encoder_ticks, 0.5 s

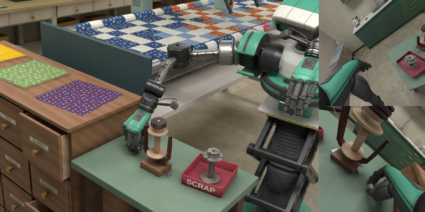R joints 83 67 -75 89 64 -54 31, 626 -375 18, -1 -1 -100, 100 -5 -1, 9, tips 16 36 124, 24 59 125, 6 61 126, -10 40 62, -21 39 56. L joints 123 41 -76 105 79 -96 62, 525 103 308, 0 0 -100, -100 0 0, 96, tips 15 12 123, 21 -106 124, 4 -106 125, -13 -107 122, -28 -104 102. Torso joints 171. Base. Camera 1645 346 780, -76 -48 -43, -55 83 6
2988,2808,1194,3066,2778,1435,2399,9,16,36,124,24,59,125,6,61,126,-10,40,62,-21,39,56,3448,2515,1187,3242,2944,952,2750,96,15,12,123,21,-106,124,4,-106,125,-13,-107,122,-28,-104,102,171,0,0,2048

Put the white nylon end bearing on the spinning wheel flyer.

3006,2814,1208,3075,2791,1406,2390,0,16,43,122,23,55,125,6,56,124,-10,41,59,-21,40,54,3448,2516,1187,3242,2944,952,2750,96,15,12,123,21,-106,124,4,-106,125,-13,-107,122,-28,-104,102,171,0,0,2048
